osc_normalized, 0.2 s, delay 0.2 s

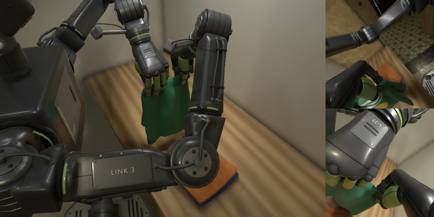R 417 83 266, 1 1 -100, -32 95 1, 2, tips 20 33 125, 21 51 126, 3 49 125, -13 47 122, -27 49 110. L 313 35 270, 1 1 -100, -33 94 0, 3, tips 11 -33 125, 21 -50 126, 6 -51 126, -13 -49 122, -27 -49 109. Base. Camera 275 -462 661, 11 73 -68, 98 -19 -5

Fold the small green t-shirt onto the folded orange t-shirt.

[-0.018, 0.000, -0.001, 0.000, -0.001, 0.087, 1.00, 0.000, 0.000, 0.000, 0.000, 0.000, 0.000, 0.000, 0.000, 0.000, 0.000, 0.000, 0.000, 0.000, 0.000, 0.000, 0.001, -0.038, 0.001, 0.004, -0.001, 0.087, 1.00, 0.000, 0.000, 0.000, 0.000, 0.000, 0.000, 0.000, 0.000, 0.000, 0.000, 0.000, 0.000, 0.000, 0.000, 0.000, 0.000, 0.000, 0.000]
